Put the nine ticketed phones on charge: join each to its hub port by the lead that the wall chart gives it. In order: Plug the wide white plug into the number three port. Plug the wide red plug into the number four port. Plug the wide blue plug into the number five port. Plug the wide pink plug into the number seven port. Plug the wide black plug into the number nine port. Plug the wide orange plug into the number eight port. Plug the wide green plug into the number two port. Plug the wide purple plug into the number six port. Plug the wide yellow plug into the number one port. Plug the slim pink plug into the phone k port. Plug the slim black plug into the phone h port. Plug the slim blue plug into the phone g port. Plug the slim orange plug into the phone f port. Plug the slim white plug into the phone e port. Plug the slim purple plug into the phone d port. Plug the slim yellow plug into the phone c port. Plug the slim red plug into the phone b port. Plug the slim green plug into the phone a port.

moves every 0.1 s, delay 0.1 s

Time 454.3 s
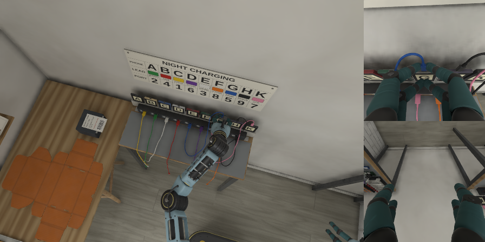C571 R661793232516582555404500528112t519434631i519566631m481566631r481434631e679802157 L545808357519562576596504473005t519509630i519488630m481495630r481505630e489805263

hold
L499509501
L499509501
L499509501
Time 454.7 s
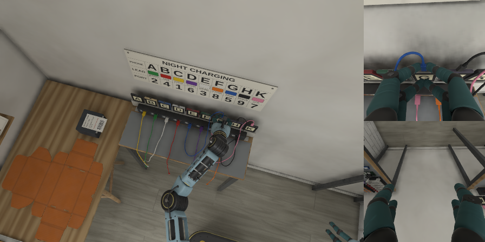C571 R661793232516582555404500528112t519434631i519566631m481566631r481434631e679802157 L545809357519562576596504473005t520509630i519488630m481495630r481505630e489806263

L499509502t498479489i501535476
Li501535476
L499507501i501535476
Lt499479489i501535476
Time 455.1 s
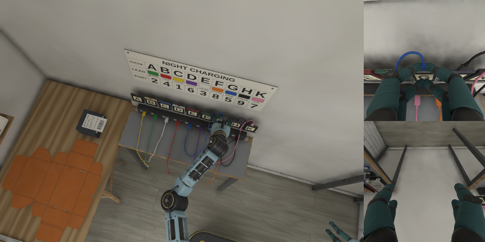C571 R661793232516582555404500528112t519434631i519566631m481566631r481434631e679802157 L545809358519562576596504473005t519509630i519488630m481495630r481505630e489806263

L499507501i501535476
Li502535476
Li502535476
Li502535476
Li502535476
L499505500i502535476
L499502500i502535476
L498501499i502535476
